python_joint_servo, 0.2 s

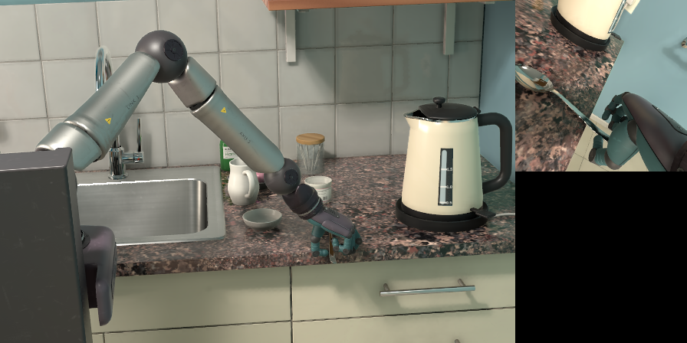R joints 44 62 -25 85 15 4 30, 336 -559 180, 9 -1 -100, -5 -100 0, 17, tips 17 24 107, 17 69 108, 6 43 73, -10 41 64, -22 40 58. Torso joints 871. Camera -1260 -211 920, 94 -11 -31, -13 -99 -3
arm.servo_j([0.760, 1.077, -0.444, 1.486, 0.258, 0.069, 0.528])
arm.gripper.move(0.017)
arm.move_thumb(0.017, 0.024, 0.107)
arm.move_index(0.017, 0.069, 0.108)
arm.move_middle(0.006, 0.043, 0.073)
arm.move_ring(-0.010, 0.041, 0.064)
arm.move_little(-0.022, 0.040, 0.058)
torso.move(0.871)

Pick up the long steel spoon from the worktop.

arm.servo_j([0.767, 1.051, -0.439, 1.493, 0.257, 0.090, 0.525])
arm.move_thumb(0.017, 0.025, 0.107)
arm.move_middle(0.006, 0.043, 0.074)
arm.move_ring(-0.010, 0.041, 0.066)
arm.move_little(-0.022, 0.039, 0.059)
